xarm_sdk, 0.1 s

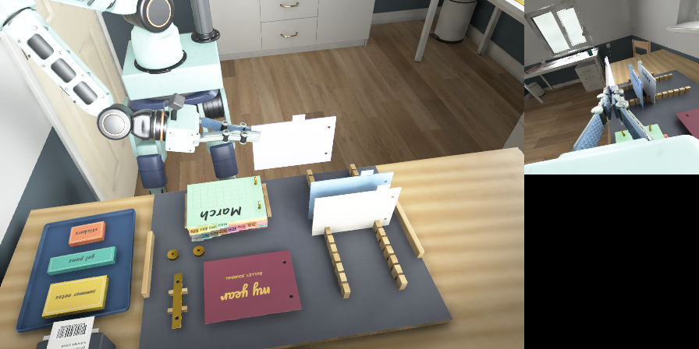R 400 207 231, 3 96 -27, 100 -3 1, 3. Base. Camera 1020 153 745, -69 8 -72, 16 99 -5
arm.set_servo_cartesian([400.2, 207.1, 230.8, 178.9, -74.4, 89.2])
arm.set_gripper_position(19)
base.move(0.0, 0.0, 0.0)

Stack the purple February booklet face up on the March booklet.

arm.set_servo_cartesian([399.7, 144.2, 230.8, 182.9, -74.7, 85.3])
arm.set_gripper_position(0)
base.move(0.0, 0.1, 0.0)
